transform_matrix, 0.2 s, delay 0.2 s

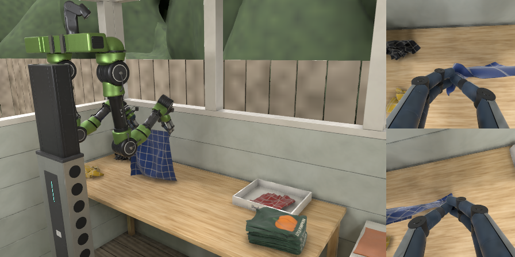R 505 -184 1159, 43 0 -90, -9 -99 -4, 0, tips 0 -5 146, 12 1 147, -12 3 148. L 501 117 1135, 43 1 -90, -12 -99 -7, 0, tips 0 7 145, 12 -1 145, -12 -3 147. Base. Camera -909 -1473 1659, 76 60 -25, 61 -79 -2
right matrix: 0.898 -0.092 0.429 0.505 -0.100 -0.995 -0.004 -0.184 0.427 -0.040 -0.903 1.159; gripper: 0.000; thumb: 0.000 -0.005 0.146; index: 0.012 0.001 0.147; middle: -0.012 0.003 0.148
left matrix: 0.897 -0.115 0.427 0.501 -0.133 -0.991 0.012 0.117 0.422 -0.067 -0.904 1.135; gripper: 0.000; thumb: 0.000 0.007 0.145; index: 0.012 -0.001 0.145; middle: -0.012 -0.003 0.147
base: 0.000 0.000 0.000

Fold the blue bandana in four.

right matrix: 0.835 -0.006 0.550 0.565 -0.004 -1.000 -0.005 -0.199 0.550 0.002 -0.835 1.211; thumb: 0.000 0.005 0.141; index: 0.012 -0.007 0.143; middle: -0.012 -0.007 0.143
left matrix: 0.794 -0.261 0.549 0.563 -0.315 -0.949 0.005 0.102 0.520 -0.177 -0.836 1.189; thumb: 0.000 0.000 0.142; index: 0.012 0.003 0.144; middle: -0.012 0.005 0.144
